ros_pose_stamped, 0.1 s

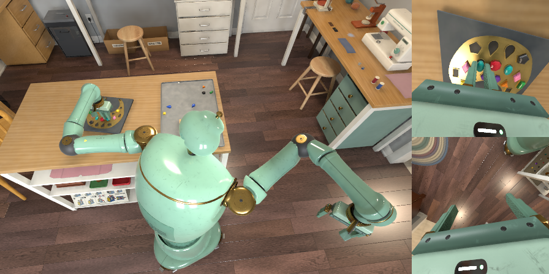R 258 -565 193, 0 0 -100, 0 100 0, 110. L 174 631 42, 1 1 -100, -45 89 0, 16. Base. Camera -139 -261 1009, 45 30 -84, 56 -83 0
right_pose: {position: {x: 0.2575, y: -0.5654, z: 0.1932}, orientation: {x: 0.000, y: -1.000, z: 0.000, w: 0.002}}
right_gripper: {position: 0.1100}
left_pose: {position: {x: 0.1736, y: 0.6308, z: 0.0416}, orientation: {x: -0.232, y: 0.973, z: 0.002, w: 0.006}}
left_gripper: {position: 0.0160}
base: {forward: 0.0000, left: 0.0000, turn_left: 0.000}

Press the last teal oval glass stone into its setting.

right_pose: {position: {x: 0.2576, y: -0.5653, z: 0.1932}, orientation: {x: 0.000, y: -1.000, z: 0.000, w: 0.002}}
left_pose: {position: {x: 0.1733, y: 0.6307, z: 0.0371}, orientation: {x: -0.232, y: 0.973, z: 0.002, w: 0.006}}
left_gripper: {position: 0.0090}
base: {forward: 0.0001, left: -0.0001, turn_left: 0.000}
